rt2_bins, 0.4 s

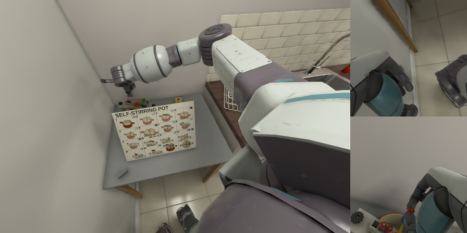R 809 -185 986, 11 3 -99, 80 -60 7, 0, tips 24 42 133, 28 70 135, 9 55 79. L 77 221 560, -45 -1 -89, -89 0 45, 30, tips 21 -33 153, 30 -83 154, 6 -83 155. Base. Head -36 51. Camera 101 -45 1534, 51 -37 -78, -59 -81 0

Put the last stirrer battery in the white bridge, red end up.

0 141 160 111 126 128 132 255 128 128 128 128 128 128 128 128 128 128 128 128 128 128 128 191 128 128 128 128 128 128 128 128 128 128 128 128 128 128
